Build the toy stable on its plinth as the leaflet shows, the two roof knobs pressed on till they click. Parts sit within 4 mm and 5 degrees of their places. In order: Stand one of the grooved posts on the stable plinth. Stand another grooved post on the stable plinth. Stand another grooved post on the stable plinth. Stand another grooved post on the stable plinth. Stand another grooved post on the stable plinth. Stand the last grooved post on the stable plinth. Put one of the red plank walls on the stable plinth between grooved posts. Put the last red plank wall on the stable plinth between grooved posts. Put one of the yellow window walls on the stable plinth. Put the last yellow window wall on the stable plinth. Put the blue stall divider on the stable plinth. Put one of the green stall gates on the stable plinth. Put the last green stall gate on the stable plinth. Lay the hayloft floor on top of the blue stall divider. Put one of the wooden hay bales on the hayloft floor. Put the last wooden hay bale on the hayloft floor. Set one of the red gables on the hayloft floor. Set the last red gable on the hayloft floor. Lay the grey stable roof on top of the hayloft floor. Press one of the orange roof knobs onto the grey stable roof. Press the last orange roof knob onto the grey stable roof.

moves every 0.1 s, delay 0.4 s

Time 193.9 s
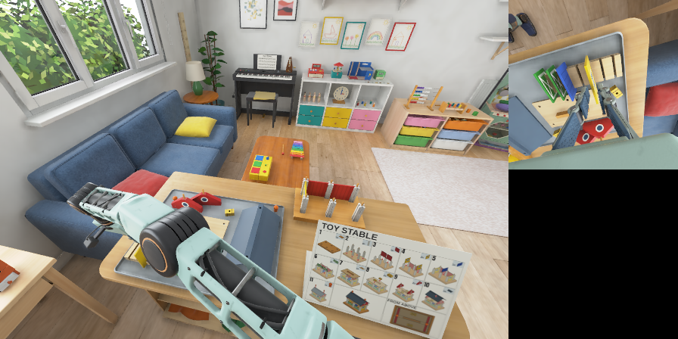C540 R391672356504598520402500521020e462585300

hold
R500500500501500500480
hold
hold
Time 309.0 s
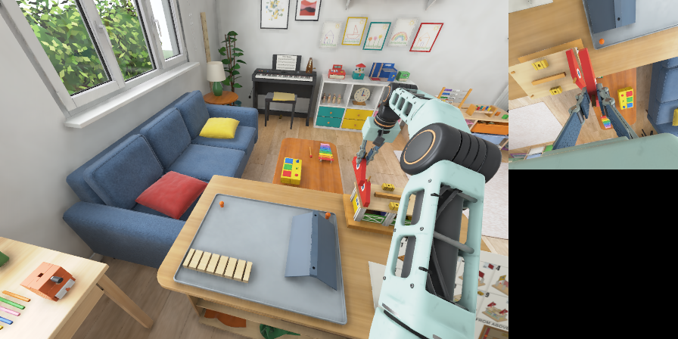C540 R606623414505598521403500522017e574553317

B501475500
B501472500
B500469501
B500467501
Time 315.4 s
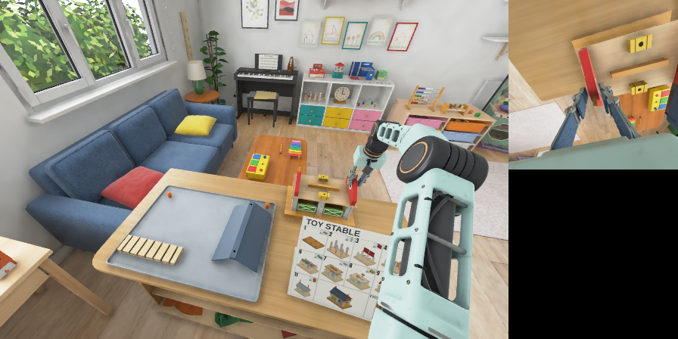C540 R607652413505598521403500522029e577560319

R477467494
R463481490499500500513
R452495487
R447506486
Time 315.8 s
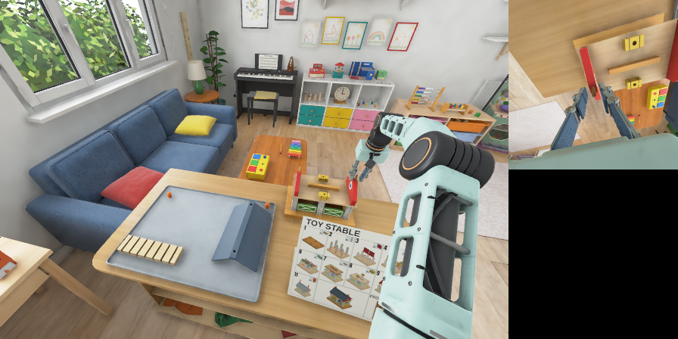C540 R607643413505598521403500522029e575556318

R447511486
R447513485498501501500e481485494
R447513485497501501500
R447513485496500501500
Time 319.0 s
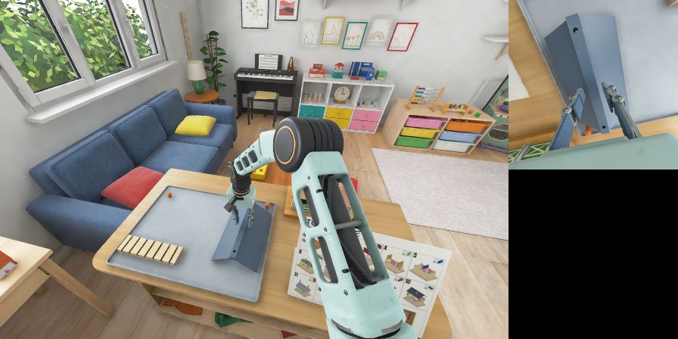C540 R485679381500600500403500525042e519551324

hold
R500500500500500500472
hold
hold
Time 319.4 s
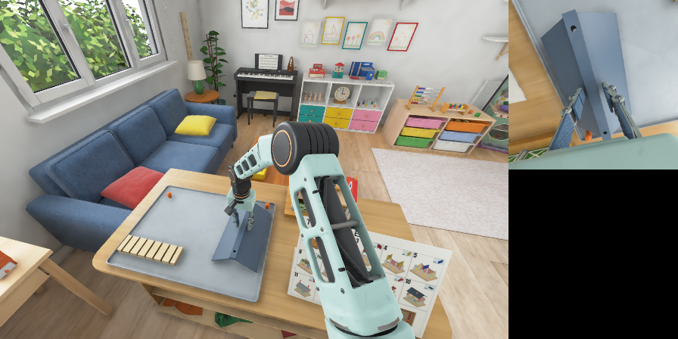C540 R485682381500600500403500526042e518554325

hold
hold
hold
hold
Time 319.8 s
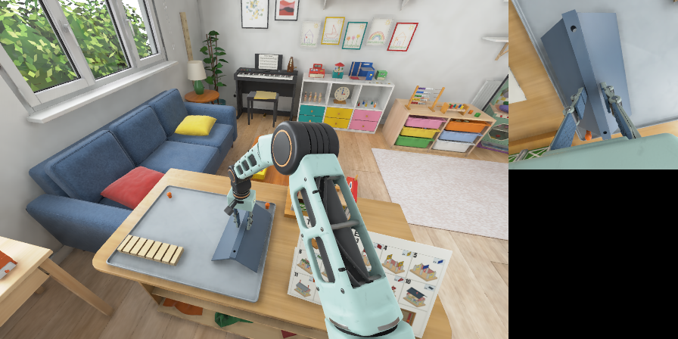C540 R485682381500600500403500526028e518554325

hold
hold
hold
R500493500
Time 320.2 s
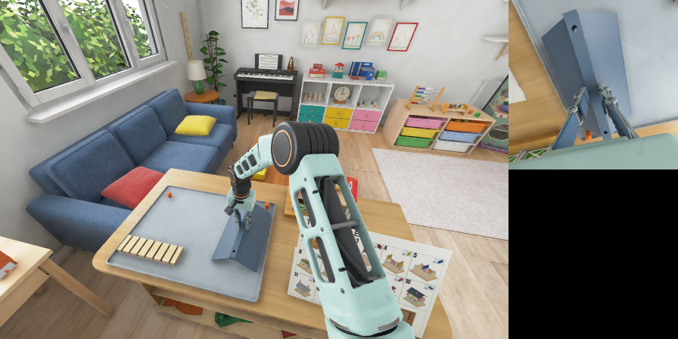C540 R485682381500600500403500526023e518554325

R500483500
R500466500
R500454500
R500446501
R500444501
R502444501500501500500
R506445501500503500500
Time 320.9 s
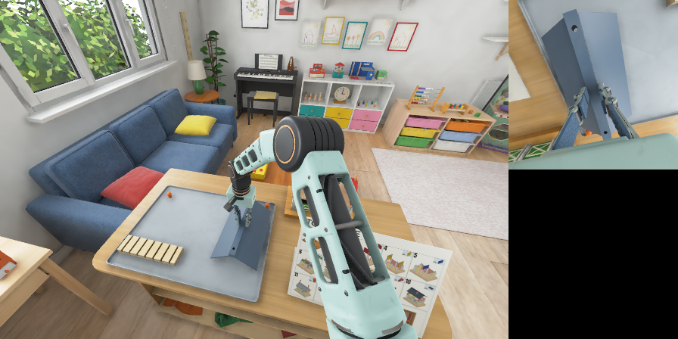C540 R485672380500600500403500526023e520546320

R515449503500508500500
R524454504500513500500
R530463505499517500500
R533472506499518500500
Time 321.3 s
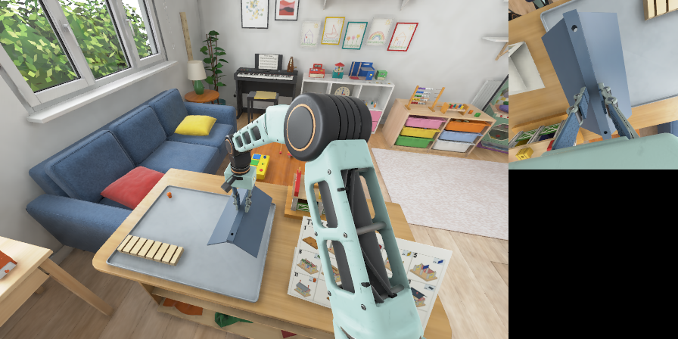C540 R486651381500600500404500527023e522537314

R534479506500519499500e514493493
R533482505500519499500e513494493
R534484505500519500500
R533486505500518500500
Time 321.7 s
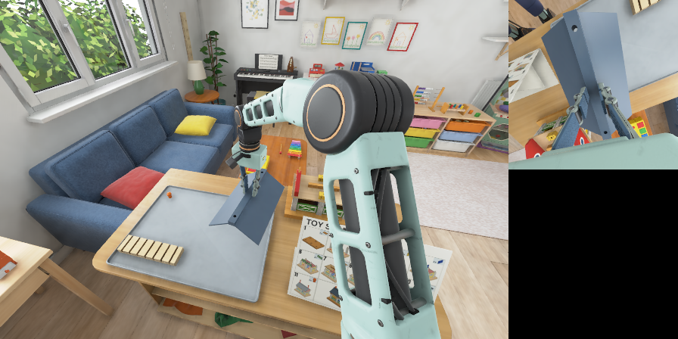C540 R497630382499600500412500547023e528529306

R535487505500518499500
R534486505500519499500
R534486505500519500500
R534486506501519500500
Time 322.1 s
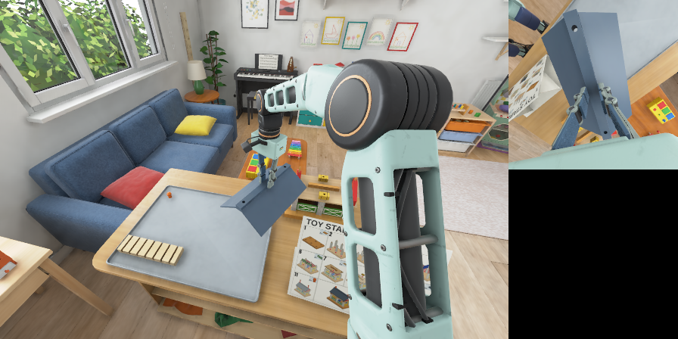C540 R510623384499600500426500568023e532527304

R534486505500518499500
R534486505500518499500
R534487505500519499500
R534487505500519500500
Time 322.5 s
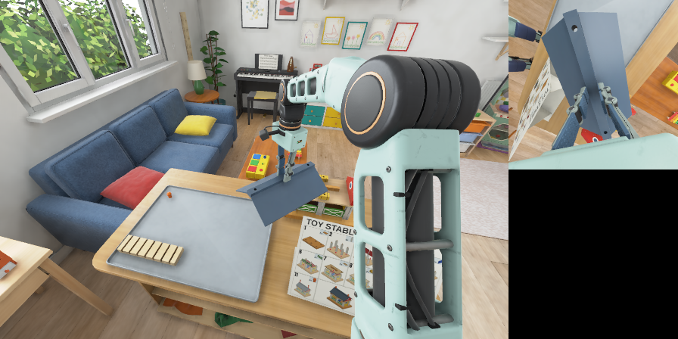C540 R525617386499600500449500586023e536525303

R534487505500519500500
R534488505500518499500
R532492505500517499500
R528497504501516500500
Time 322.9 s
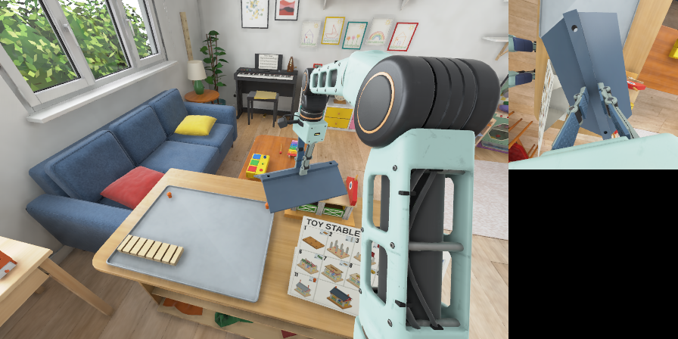C540 R540612388500600500475500597023e539525303

R526505504501514500500
R523513503500512499500
R515522502500509499500
R508526501500505500500
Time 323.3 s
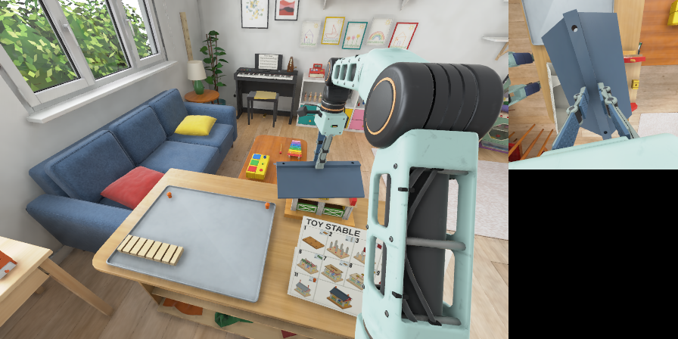C540 R554607391500600499503501600023e543527305

R503520500
R501512500
R500505500
hold
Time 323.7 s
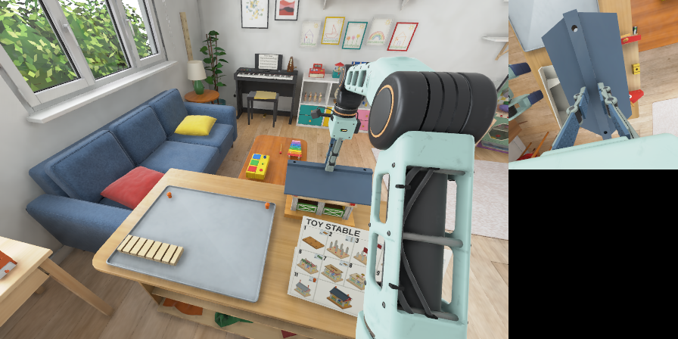C540 R564613392500600500521500598023e546530307

hold
hold
hold
hold
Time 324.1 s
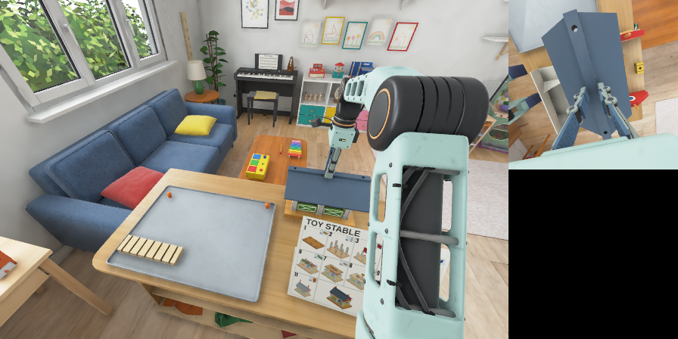C540 R565620392500600500523500597023e546531309

hold
R500499499
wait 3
R503501506
R506503513501501499500
R509506521502501499500
R511509527503500500500
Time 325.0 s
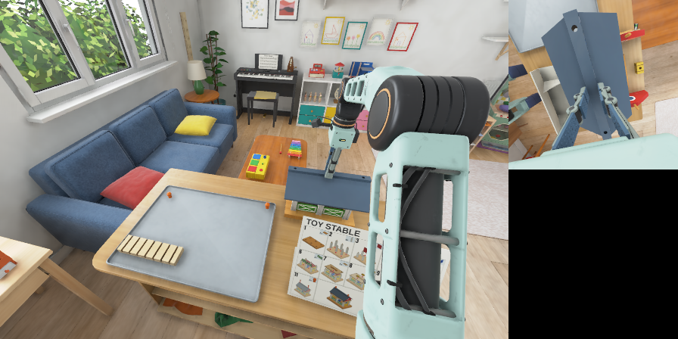C540 R565620392500600500523500597023e546531308

R513513529
R513517529
R512518528502500499500
R512518528
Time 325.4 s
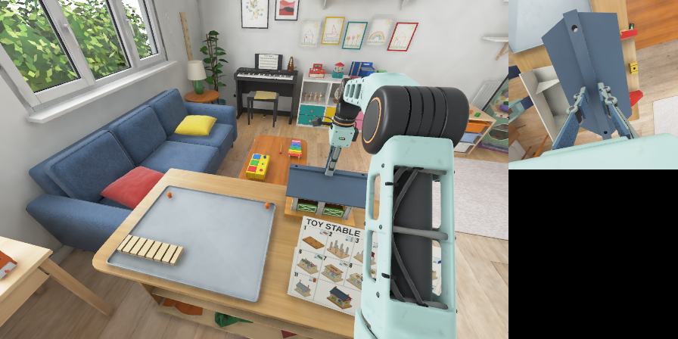C540 R568622399500600502523498597023e547535313

R511516526
R510514523
R507509517
R505505510502500500500
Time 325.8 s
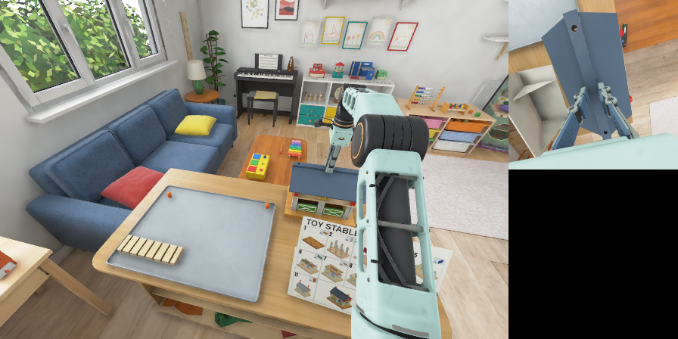C540 R573629411500600503523497597023e551550323

R502501505
R500499501
hold
hold
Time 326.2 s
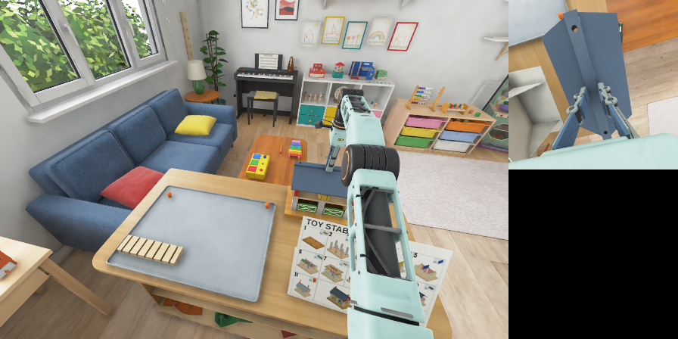C540 R577635420501600504523496597023e555571332

hold
R501500500500500499500
R501502500
R500504500
R500504500
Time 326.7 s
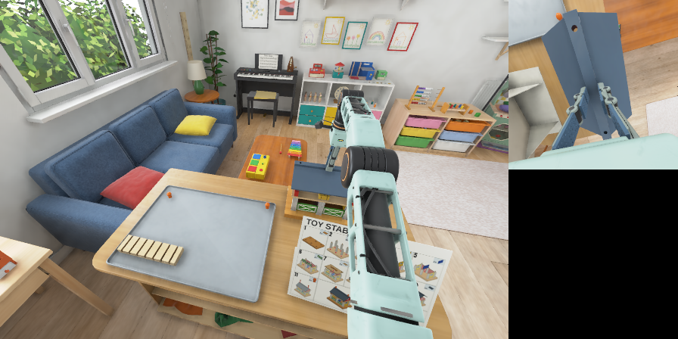C540 R577635420501600505523495597023e555571332

R500504500
R500504500
R500505500
R500504500
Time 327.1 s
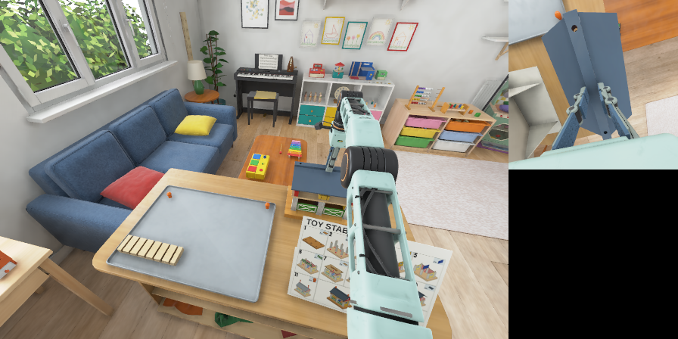C540 R577636421501600505523495597023e555571332

R500504500499500500500
R500504499
R500505500
R500504500
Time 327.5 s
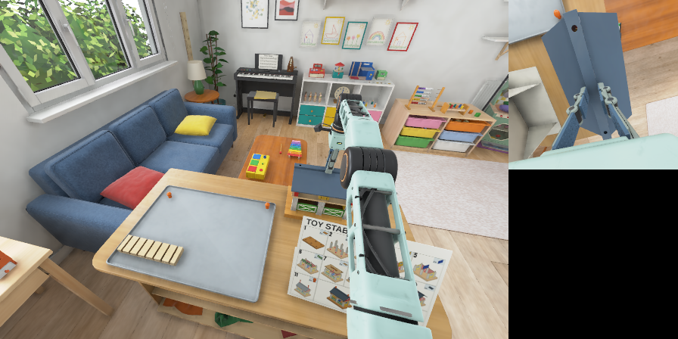C540 R577639421501600505523495597023e555572332

R500505500500500501500
R500505500
R500504500499500500500
R500503500
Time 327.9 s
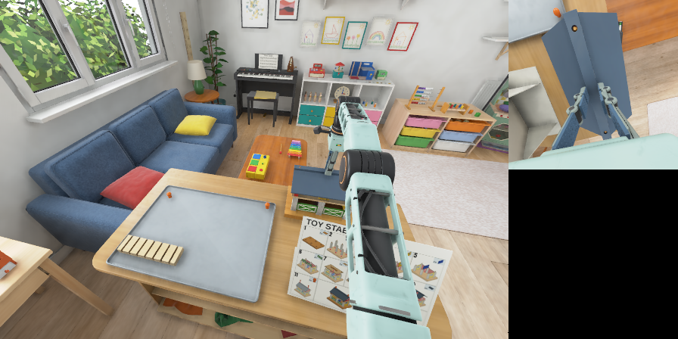C540 R577641421501600504523496597023e555574333

hold
hold
hold
R500501501500500499512
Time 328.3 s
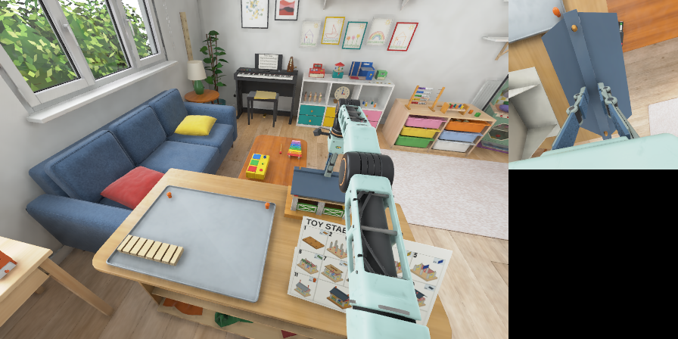C540 R577643421501600503523497597023e555577334

hold
hold
hold
R500499500
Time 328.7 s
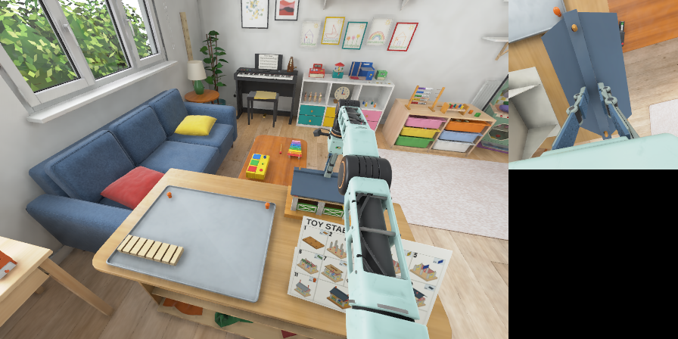C540 R578644421500600503523498597023e556578334

R499493499
R497487496501499500500
R493484490501496500500
R488485483500494500500
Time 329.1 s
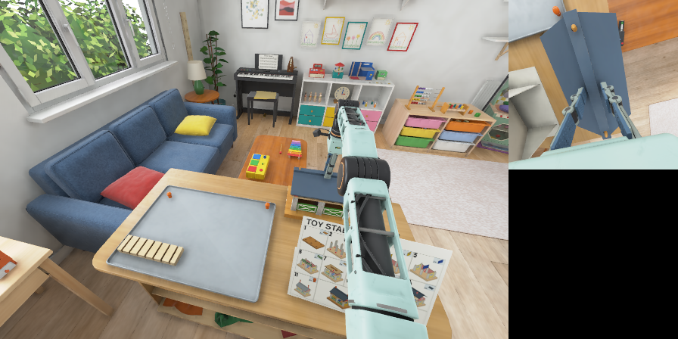C540 R578644421501600502523497597035e556579334

R484488479499493500504
R476495473499489498500
R468503467499485495500
R463511466499482494500e479460477
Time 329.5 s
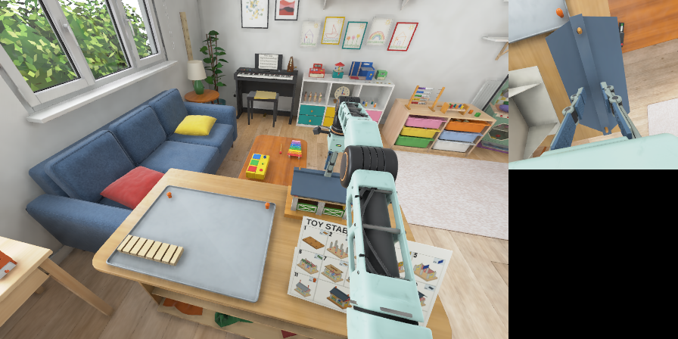C540 R576640419501600503521497598035e554568331

R463516472499482495500
R463519479498482495500
R463518486499483494500
R462518494500483494500
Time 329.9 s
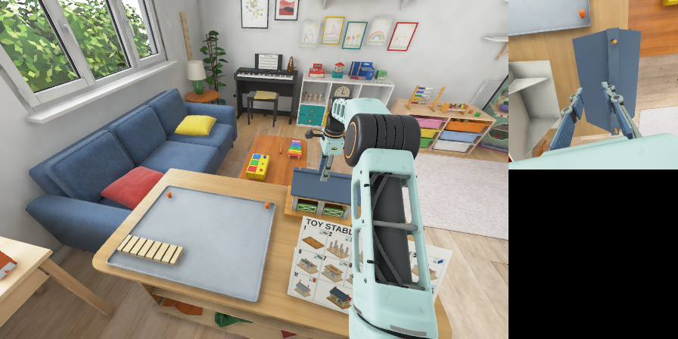C540 R566638408504600503504497600039e546547322

R462519500500482495500
R462520508501482495500
R462521515501483496500
R461524522501483498500
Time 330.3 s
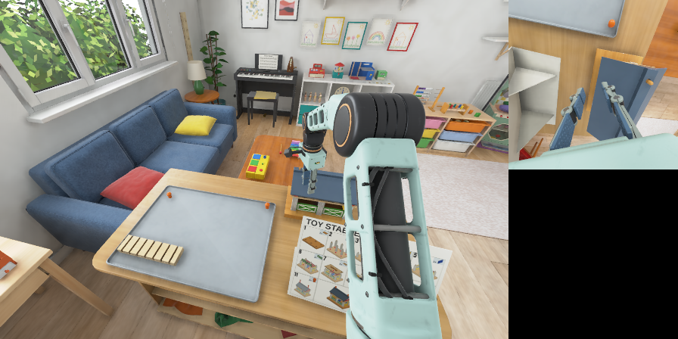C540 R549645398512599505477498597039e538538316

R463527526500483500500
R467531529500484500500
R471534530501486500500
R476538525501490501500
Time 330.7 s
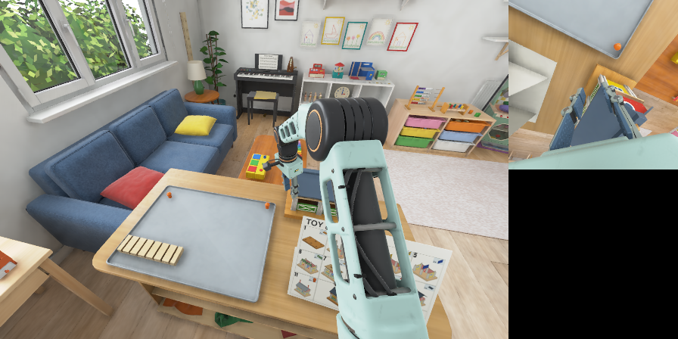C540 R533654402518598510452500588039e528542319

R483540520501493501500
R491538512501496501500
R497534505501498500500
R500523501
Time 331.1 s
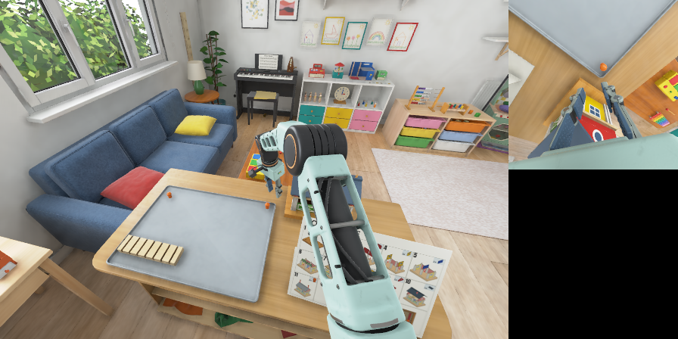C540 R516669415516598514431501572039e521563330

R500515501
hold
R500502500
hold
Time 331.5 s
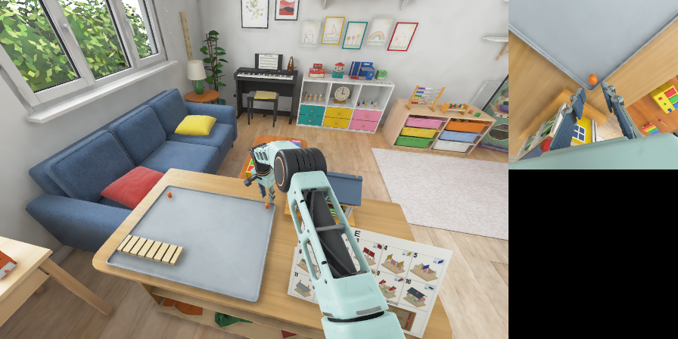C540 R513683419515598514427501569039e520574334

hold
R501505500
R501511500
R501516500
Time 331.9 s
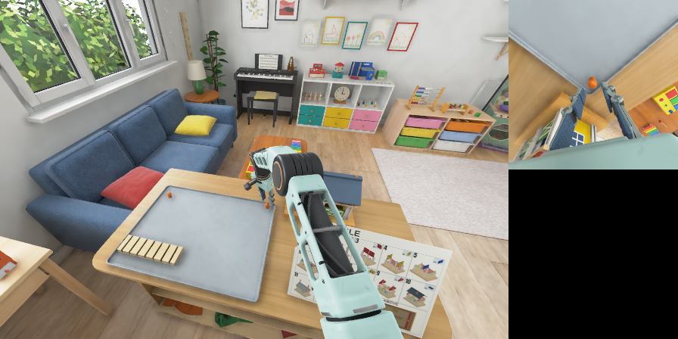C540 R513687420515598515427500569039e519576334

R500518501
R500515500
R500509500
R500503500
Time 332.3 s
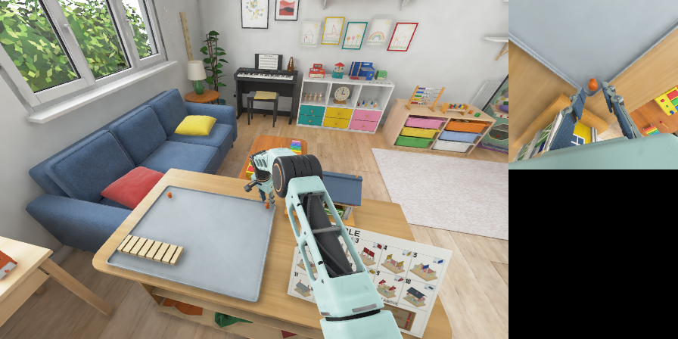C540 R513690420515598515427500569039e519578335

R500501500
R500500500500500500472
hold
hold
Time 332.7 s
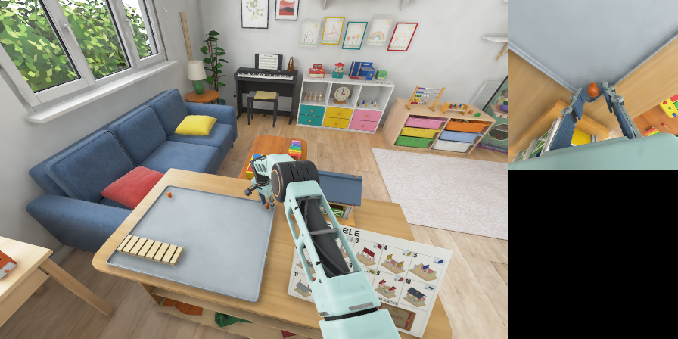C540 R513696420515598515427500569039e519583336

hold
hold
hold
hold
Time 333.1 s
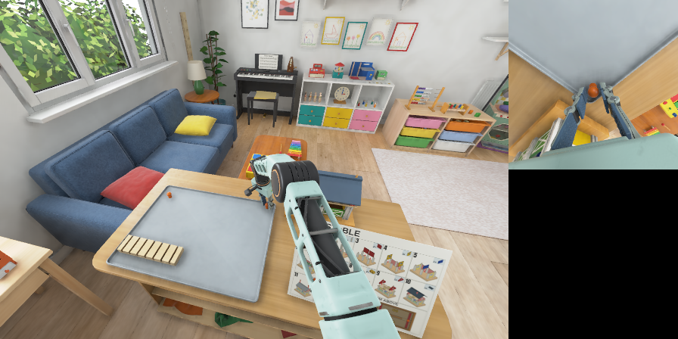C540 R513696420515598515427500569024e519583336

R500500500500500500490
hold
hold
hold
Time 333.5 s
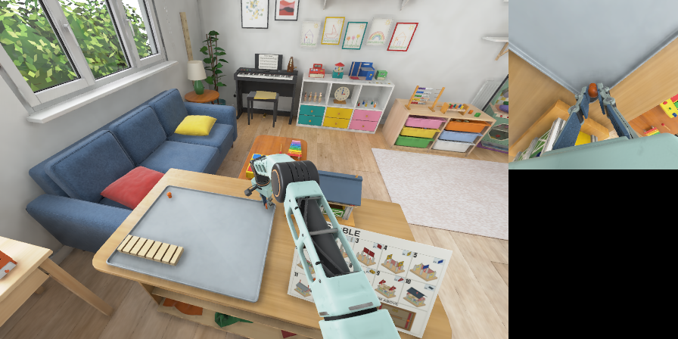C540 R513696420515598515427500569018e519583336

hold
R500493500
R500484500
R500470500
R500459500
R500450500
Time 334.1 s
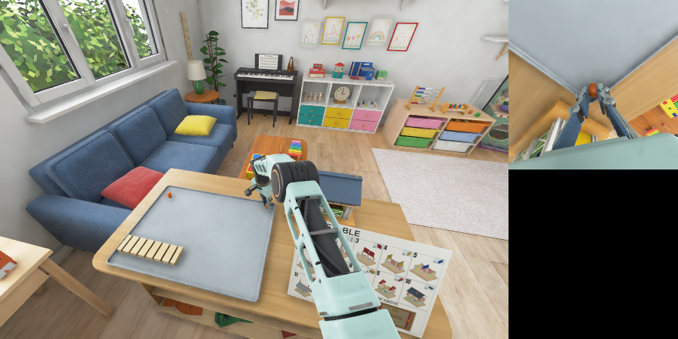C540 R513696420515598515427500569018e519582335

R500447500e507469491
R502448500
R505450500
R513453500
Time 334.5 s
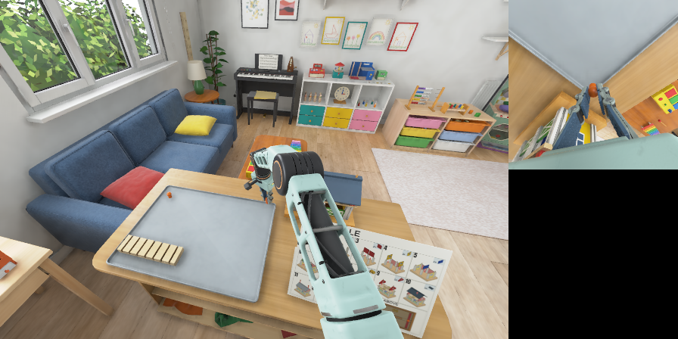C540 R513684420515598515427500568018e520574334

R522456499
R533462498
R540468498
R545475498
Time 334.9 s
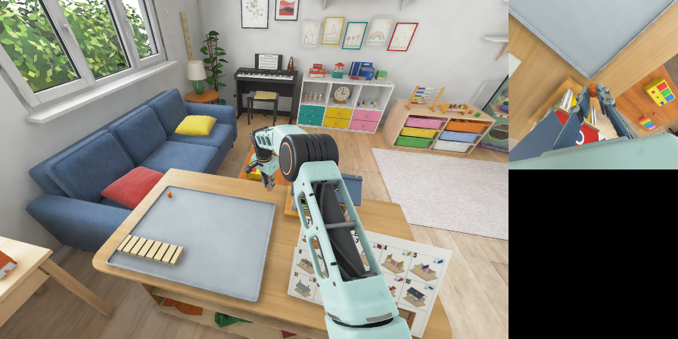C540 R514661420515598515427500569018e522561330

R549479497500500500500
R550483496
R551483497
R551485497
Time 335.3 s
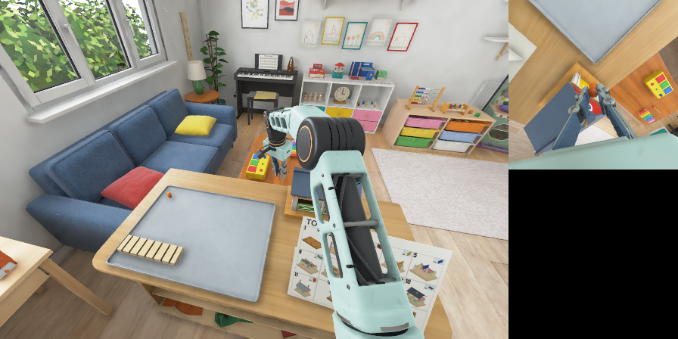C540 R527644419514598515427500568018e530551325

R551485497
R551485497
R552484497
R552485497
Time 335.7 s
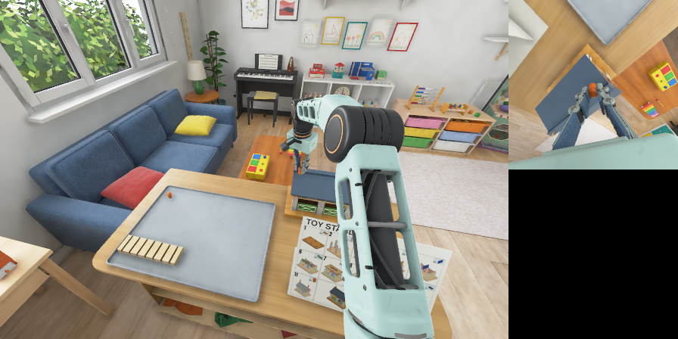C540 R552635417514598515427500568018e543545321

R552486497
R551488497
R550490497
R546499497
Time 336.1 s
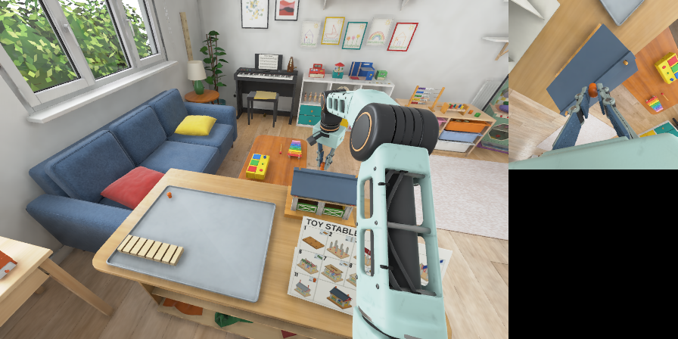C540 R571629416514598515427500568018e550544320

R539510498
R526520499
R512524500
R504520500
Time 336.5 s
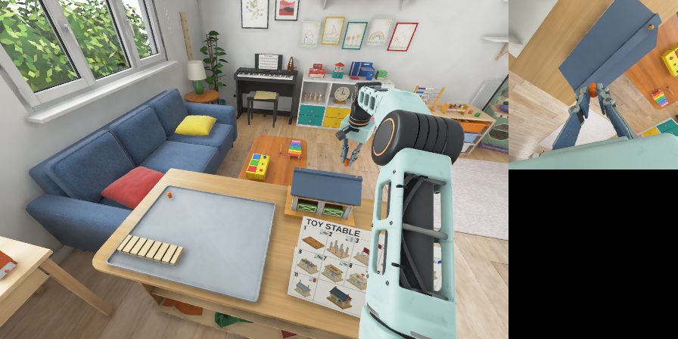C540 R594623414514598515427500568018e560548319

R501512500
hold
hold
hold
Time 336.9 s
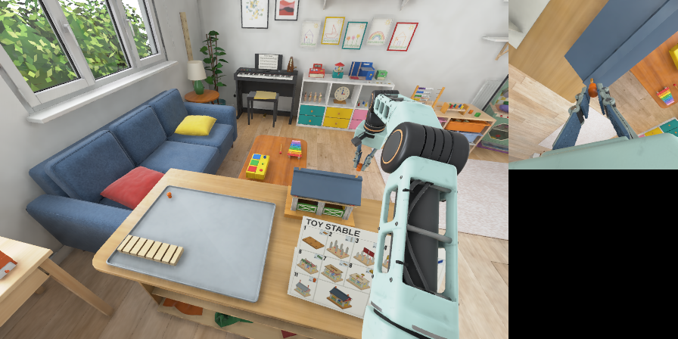C540 R606631413514598515427500568018e566554321

R499500500
hold
hold
R500500500500500501500
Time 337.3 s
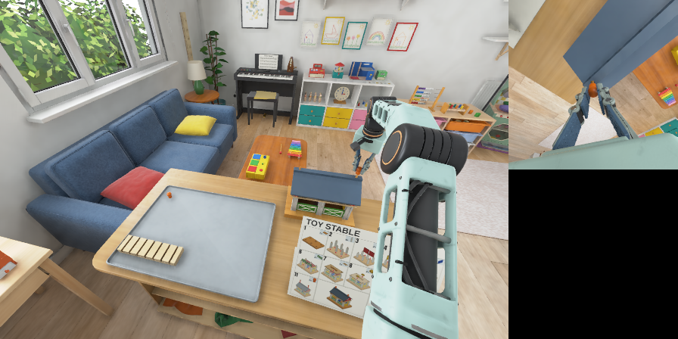C540 R606634413515598515427500568018e566554321

hold
hold
hold
R501501500
R502503501
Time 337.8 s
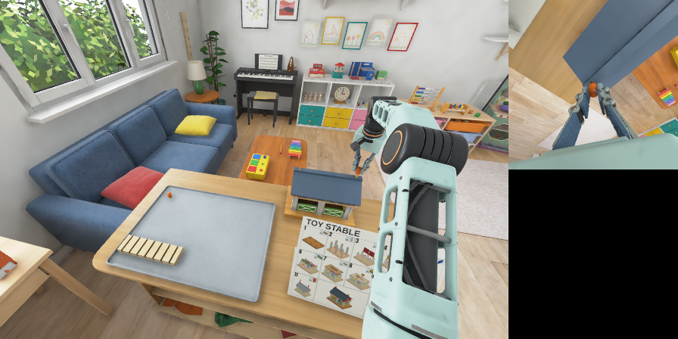C540 R606634413514598515427500568018e567554321

R502505501
R500505500
R500505499
R500505500
R500506500
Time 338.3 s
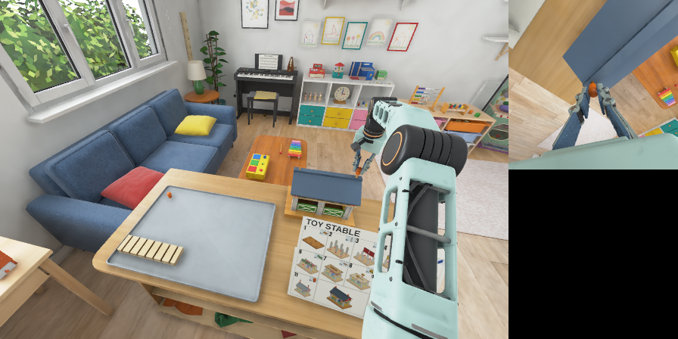C540 R606635414514598515427500568018e567555321

R500505500
R499503500
hold
hold
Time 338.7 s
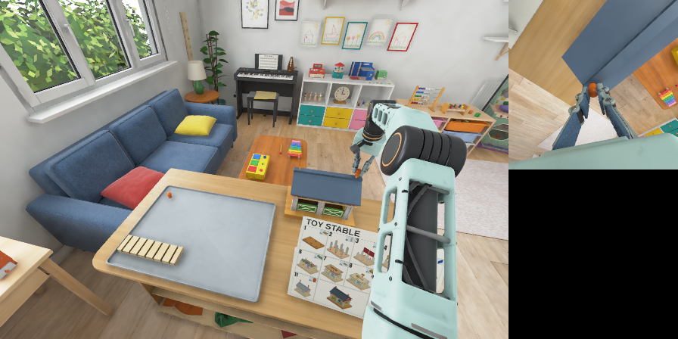C540 R607637414514598515427500568018e567555322

hold
R500501500
R500502500
R500504500
R500505500
R500506499
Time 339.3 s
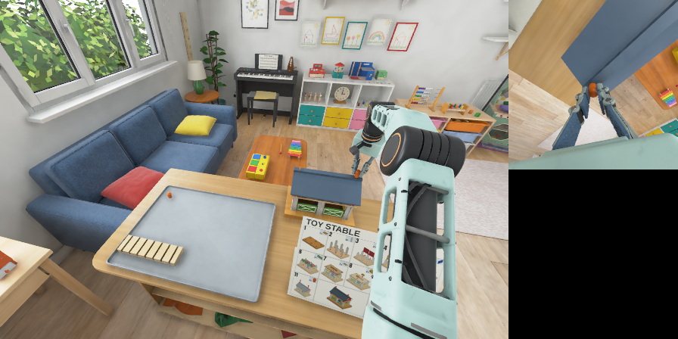C540 R606638414514598515427500568018e567556322

R499508500
R499509500
R499511500
R500512499
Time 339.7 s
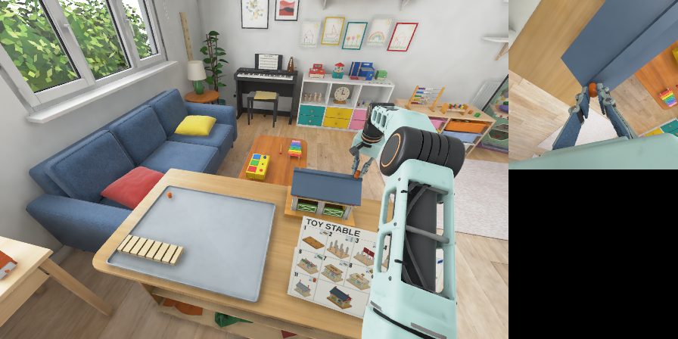C540 R607639414514598516427500568018e567556322

hold
hold
R499506500
R499502500
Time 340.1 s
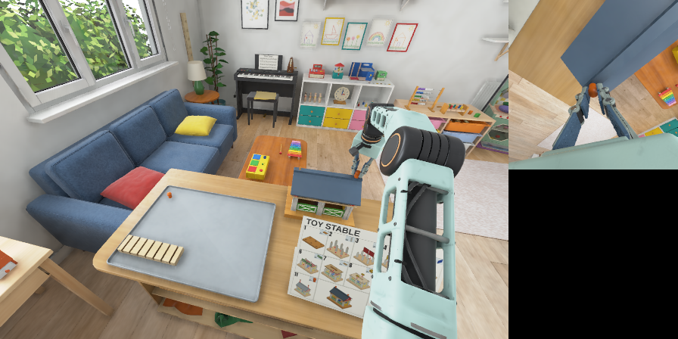C540 R607639414515598516427500568018e567556322

R499501500
R499501499500500500514
Re504499498
hold
